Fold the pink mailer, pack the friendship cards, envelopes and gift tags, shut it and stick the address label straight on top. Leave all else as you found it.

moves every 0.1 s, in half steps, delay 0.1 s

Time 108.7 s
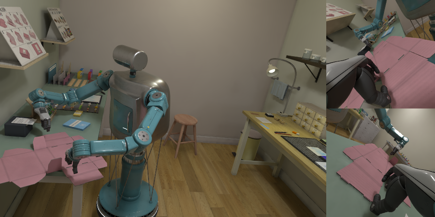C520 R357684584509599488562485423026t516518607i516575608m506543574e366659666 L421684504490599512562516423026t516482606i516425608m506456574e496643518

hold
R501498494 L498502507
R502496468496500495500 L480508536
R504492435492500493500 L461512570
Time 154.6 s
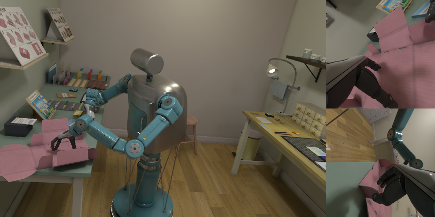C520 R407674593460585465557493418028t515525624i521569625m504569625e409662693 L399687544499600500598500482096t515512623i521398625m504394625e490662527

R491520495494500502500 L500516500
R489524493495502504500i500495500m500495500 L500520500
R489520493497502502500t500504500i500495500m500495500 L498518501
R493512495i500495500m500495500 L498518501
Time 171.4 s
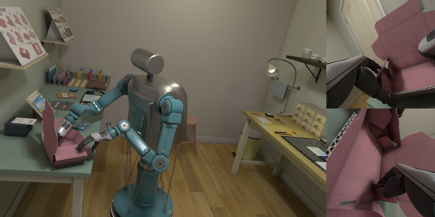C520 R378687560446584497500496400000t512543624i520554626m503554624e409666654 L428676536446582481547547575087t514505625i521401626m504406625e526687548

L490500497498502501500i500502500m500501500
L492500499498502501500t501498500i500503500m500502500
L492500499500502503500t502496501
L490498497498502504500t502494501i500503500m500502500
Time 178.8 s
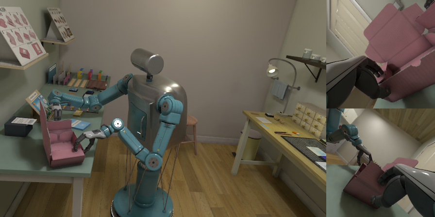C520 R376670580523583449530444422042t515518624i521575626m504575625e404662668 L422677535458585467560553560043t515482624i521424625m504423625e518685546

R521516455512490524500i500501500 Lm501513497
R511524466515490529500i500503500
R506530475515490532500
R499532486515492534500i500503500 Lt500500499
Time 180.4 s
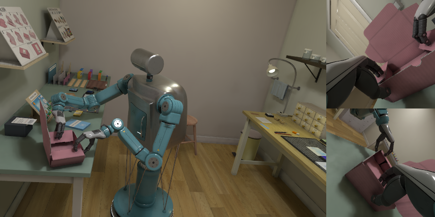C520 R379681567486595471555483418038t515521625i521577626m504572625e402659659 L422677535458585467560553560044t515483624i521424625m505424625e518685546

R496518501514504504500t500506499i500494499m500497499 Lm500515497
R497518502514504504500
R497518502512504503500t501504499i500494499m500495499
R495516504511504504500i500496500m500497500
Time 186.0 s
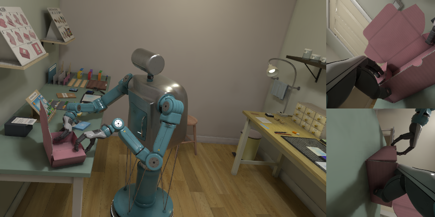C520 R378686569444567452559492420003t518538623i518556622m504556624e411669676 L423677535459585469561552560043t516484624i521426625m504426624e518685546

R500538497504510517500 Lt499497500i500499501m500507500
R499536496504508517500 Li500499500
Lt500496500
Lm501506501
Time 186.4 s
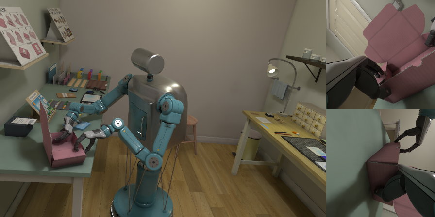C520 R378687570438567460553499415003t516540622i517557623m504558624e412671674 L423677535459585468561552560043t515484624i521426626m504426624e518685546

Li500499500
Li500498500m501505501
R497530500495494507500 L502506496512496496500m500504501
R499522498491488505500 L513482494523492497500e481494492
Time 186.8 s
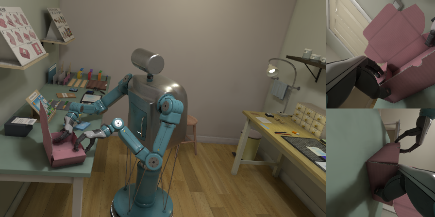C520 R378687570438567459553498416003t516539623i517557623m504558624e412671674 L423676535459586468561551561043t515483625i521424626m504426625e518685546

R499518498491488505500 L516476488525502496500m500504500e490488475
R497516500 L515482480517520496500m500502499e516486459
R497514500 L513492477513532497500m500500499e537484450
R497512500 L511494478510536500500t500497499m500498499
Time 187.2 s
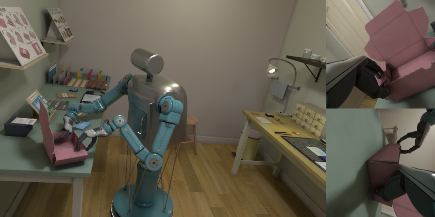C520 R378687569441567455558496419003t516539623i517557623m504558624e411670675 L426673533460590484566541563041t515482625i521424626m504429625e517684542

R497510500 L509494480510538500500m500497500
R497510500 L509496480510538500500t500501500m500496501
R497508500 L508496481509536498500m500497500
L506498482509536498500t500503500
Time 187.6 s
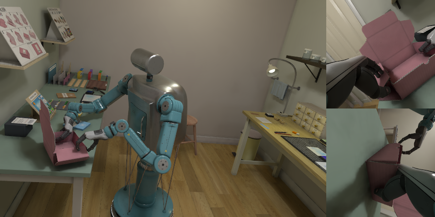C520 R378686569441566454558496419003t517539623i517557623m504558624e411670676 L428671529458591501581537545041t515480624i521423626m504425625e526679530

L503500485506538501500t500502500m500499500
L502502486503538500500
L499502486500538500500
L499502486500538500500
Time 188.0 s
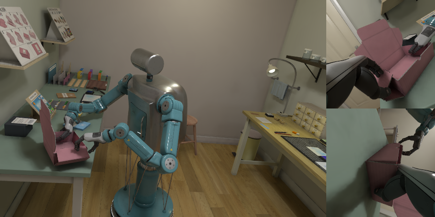C520 R378686569440565453559496419003t517539623i517557623m504558624e411670676 L429671527461591515591535523044t515483624i521423626m504424625e532672521

L499502486503538500500
L497504487503536500500
L497504487501536502500
L497502487500538500500
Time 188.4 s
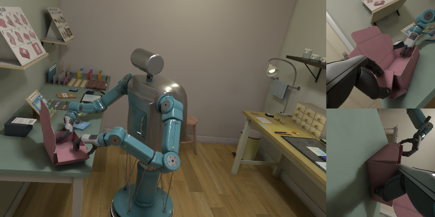C520 R378686569440565454559496419003t517539623i517557623m504558624e411670676 L429671524466591525593536498044t515483624i521423626m504424625e534665514

L497502487500538500500i500501499
L497502487500538503500
L493504488497534510500
L490506487492528519500
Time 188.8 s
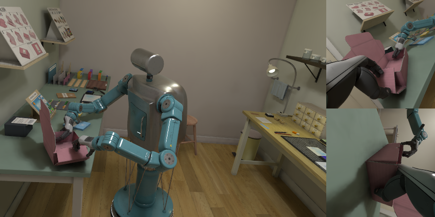C520 R378686569440565453559496419003t517539623i517557623m504558624e411670676 L429671521472590533589538473044t515483624i521424625m504424625e529662510

L488508489490524526500i500499501
L488510489490522529500
L486510488490522529500
L484510487488522527500
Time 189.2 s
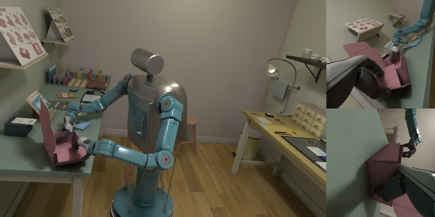C520 R378686569440566454558496419003t517539623i517557623m504558624e411670676 L426672519461586534574551455044t515483624i521424626m504424625e525663512

L480512485492524525500
L475516484493526521500
L465518482496530514500
L455520482498534507500
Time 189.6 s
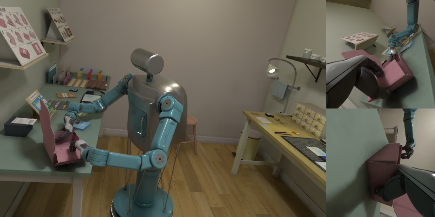C520 R378686569440566454558496419003t517539623i517557623m504558624e411670676 L421674516453580538554560441044t515483624i521423626m504424625e517664514

L456512499498526501500
L466502522496510495500i500500499
R497508500 L475498530492500493500
Rt502530484 L480498529492498493500
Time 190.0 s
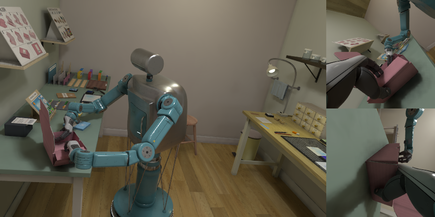C520 R378686569440566454558496419003t517539623i517557623m504558624e411670676 L414675518459580543545559432044t515483624i521424625m504424625e501657515

L480496526492498493500
L482496522492498493500t500499500
L483496521489498493500
L485498520488498492500i500500501
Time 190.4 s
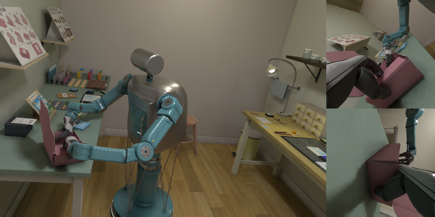C520 R378686569440566454558496419003t516539623i517557623m504558624e411670676 L410674523462585537548552429045t515484624i521423625m504424625e500657516

L491498515483498491500t500498501
L499498508474498490500t500497500
L500508503465498492500
L496520501463502496500
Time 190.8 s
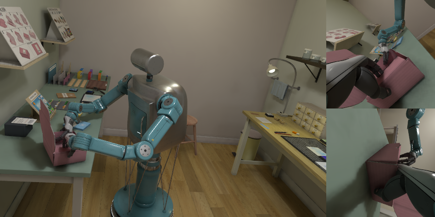C520 R378686569440566454558496419003t516539623i517557623m504558624e411670676 L409674525467592522552537423045t515483625i521423626m504424625e499656515

L496520498474502500500
L499510498488502502500i500500499
hold
Lt500501500
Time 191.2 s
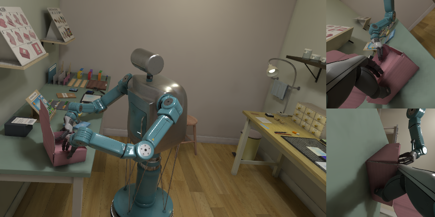C520 R378686569440566454558496419003t516539623i517557623m504558624e411670676 L409677524468594508551525417043t515482624i521424625m504424625e500655514

L497502500
Li500501500
L497506502496498498500t500496500i500499501m500504500
L493522508483494498500t500495500m500505500
L489532512475492497500t500501500m500505500
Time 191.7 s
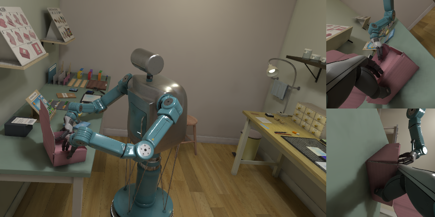C520 R378686569440566454558496419003t516539623i517557623m504558624e411670676 L409678525468595505552522417042t515481624i521423625m504426625e500655514

L492528509478494495500t500493499i500505499m500502499
L498520501487496493500t501492499i500506499m500500499
L500516497493496491500t501489498i500507499m500500499
L500516497494496489500t502491499m500502500
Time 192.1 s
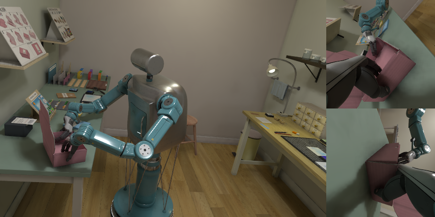C520 R378686569440566455558496419003t516539623i517557623m504558624e411670676 L408683525472595491556509418035t515478624i521426625m504428625e500656514

L500516497493498491500t502492499i500506499m500503500
L500518497493498491500t502492499i500506499m500504500
L500514497491496492500t501491498i500507499m500504499
L502512499492496493500t501490498i500507499m500504499
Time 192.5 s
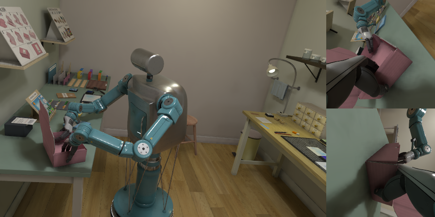C520 R378686569440566455558496419003t516539623i517557623m504558624e411670675 L408685524478596485558500419026t515472623i521431624m504431624e499655515

L502512499493498495500t501490498i500507499m500504499
L502512499491498495500t502489498i499507499
L502514499491498495500t503488497i499508498m500504499
L503514498493498498500t503487496i499509498m500505499
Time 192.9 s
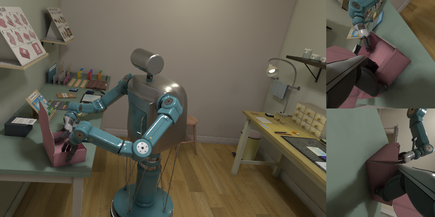C520 R378686569440566455558496418003t516539623i517557623m504558624e411670675 L409686524481596478560493420021t514470623i521433624m504434624e498654515

L505512496499502508500t503486496i500509498m500505499
L506510495503508520500t503485496i500510498m500505499
L506508495506510526500
L506508495506510526500t504484496i500512497m500507498
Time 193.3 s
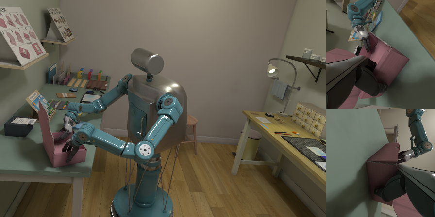C520 R378687569441567455558496418003t516539623i517557623m504558624e411670675 L409686524472594479558499418018t514468622i521433625m504434625e501656514

L506506495506510526500t504484495i500514496m500508497
L506506495507508528500t504483495i499516495m500509497e543520499
L506506498507510528500
L505504496504510525500t504483494i499517494m501510496
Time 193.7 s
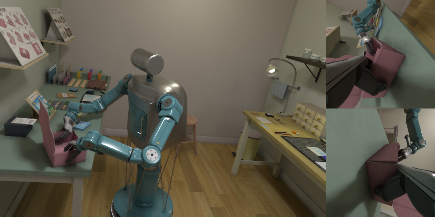C520 R378686569440566455558496419003t516539623i517557623m504558624e411670675 L410686523453587485551513415016t514465622i521433625m504435625e510661514

L502504499502506516500t505483494i500518494
hold
L500502500t504482494i499520493m500511495
hold
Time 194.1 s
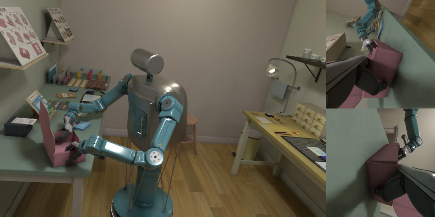C520 R378686569440566454558496419003t516539623i517557623m504558624e411670676 L410686523445583488547518414014t515464622i522434625m504435625e514663514

L500504500500500503500t505480493i498520493m500512495
L498504501490496510500
L500504503480494516500t505479492i499521492
L499506506475494520500t506478491i500522492m501512494
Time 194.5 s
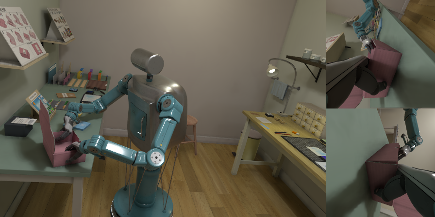C520 R378686569440566454558496419003t516539623i517557623m504558624e411670676 L410686523442579482548516414013t514464622i520435625m504436625e515664514

L498508504476494522500
L498516504478496520500t506476490i500522491m501512494
L498524504480494513500t505474488
L497528505480486501500
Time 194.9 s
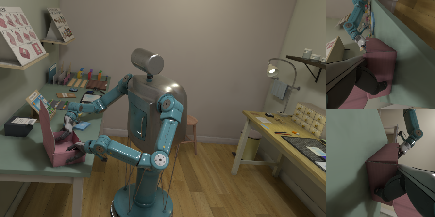C520 R378686569440566455558497418003t516539623i517557623m504558624e411670676 L410686523433566468550509414011t516464622i523438624m504439624e521667516

L494530505482480494500t504471486i497518492m500508496
L494528505488486497500
L497524505491494502500t505473487i498514494
hold
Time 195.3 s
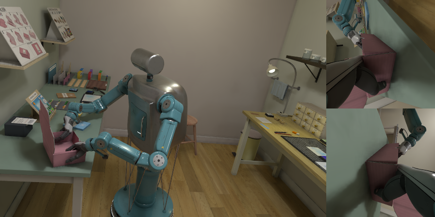C520 R378686569440566455558497418003t516539623i517557623m504558624e411670676 L410687523440567456559500419005t513462621i521442623m504442623e520670519

hold
L495524504500510510500
L497526502507520515500
L499530498510524515500
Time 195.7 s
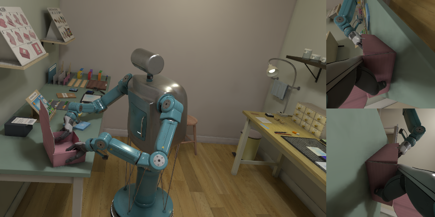C520 R378686569440566455558497418003t516539623i517557623m504558624e411670676 L410687523437566459556503417005t514463622i521443623m504443623e520669519

L500534497510522515500m500504498
L502534496500512510500
L502536499491498502500
L498538501493490498500
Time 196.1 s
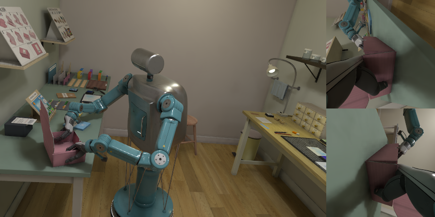C520 R378686570440566455557497418003t517539623i517557623m504558624e411670676 L409686523434565462553504415005t516464622i521445622m504444622e521667516

L497534505492492499500
L497532505490498503500
L498530504
hold
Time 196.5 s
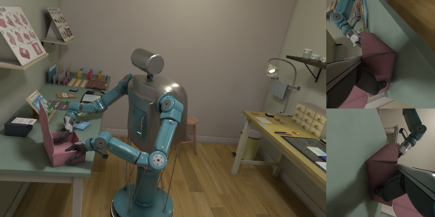C520 R378687570440567456557497418003t517539623i518557623m504557624e411670675 L409687523441566455560500420003t514462622i521444622m504443622e519669519

hold
R496504495 L498522501497506505500
R496500495492494503500t500530484 L498514501498508507500
R498498497 L498508501498508507500
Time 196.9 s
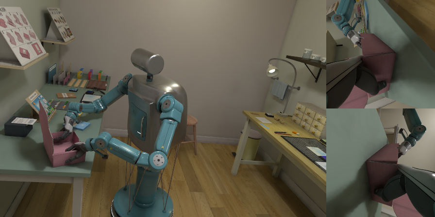C520 R378687570440567455558497418003t517539623i518557623m504558624e411670675 L409687523439566456559500419003t514462622i521444622m504443622e520669518

R498496497494494505500 L498502501499508508500
R498496497 L497496500501510507500
R503496498t501527486i503485494m501491496 L499492498502512506500
R518498501496502501500t501528485m501491495 L503494495502516506500t505471486i499514494m501506498
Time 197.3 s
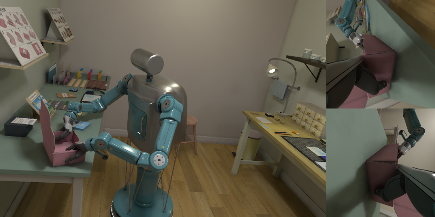C520 R377686569440565454559497419003t516539623i518557623m504557624e410669676 L409686523436565459556502417003t515462622i521444622m504443622e521668517

R538500503497510500500t501530484i501483493m500490495 L509498493501520504500t505470486i499517493m501509498
R547502504497514500500m500490495 L513500490500520503500
R544502501497514500500 L511500491501518502500m500509497
R528502500499510498500 L505500493501512502500
